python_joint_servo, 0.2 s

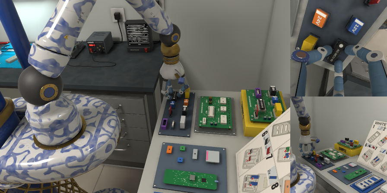R joints -48 38 -8 109 9 34 -139, 391 299 20, 0 0 -100, -99 11 0, 29, tips 0 -23 147, 19 11 146, -19 11 146. Torso joints 521. Base. Camera 446 -527 629, -16 79 -59, 99 12 -11
arm.servo_j([-0.843, 0.663, -0.137, 1.895, 0.155, 0.589, -2.423])
arm.gripper.move(0.029)
arm.move_thumb(0.000, -0.023, 0.147)
arm.move_index(0.019, 0.011, 0.146)
arm.move_middle(-0.019, 0.011, 0.146)
torso.move(0.521)
base.move(0.000, 0.000, 0.000)

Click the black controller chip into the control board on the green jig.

arm.servo_j([-0.841, 0.668, -0.135, 1.895, 0.155, 0.583, -2.423])
arm.gripper.move(0.030)
arm.move_index(0.020, 0.011, 0.147)
arm.move_middle(-0.020, 0.011, 0.147)
base.move(0.000, 0.000, 0.001)
